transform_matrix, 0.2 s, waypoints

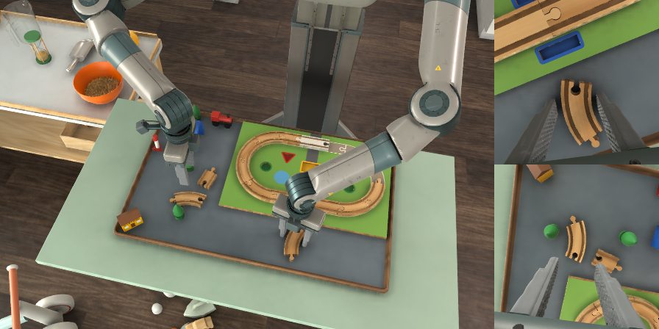R 570 -298 168, 0 0 -100, -100 -6 0, 52. L 630 18 22, 0 1 -100, 24 97 1, 56. Base. Camera 1173 9 1203, -53 -12 -84, -22 98 -1
right matrix: 0.057 -0.998 0.002 0.570 -0.998 -0.057 0.002 -0.298 -0.002 -0.002 -1.000 0.168; gripper: 0.052
left matrix: -0.970 0.242 0.002 0.630 0.242 0.970 0.006 0.018 -0.001 0.006 -1.000 0.022; gripper: 0.056
base: 0.000 0.000 0.000

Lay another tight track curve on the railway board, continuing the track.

right matrix: 0.057 -0.998 0.002 0.570 -0.998 -0.057 0.001 -0.297 -0.001 -0.002 -1.000 0.168
left matrix: -0.970 0.244 -0.001 0.629 0.244 0.970 0.002 0.018 0.002 0.002 -1.000 0.025; gripper: 0.030
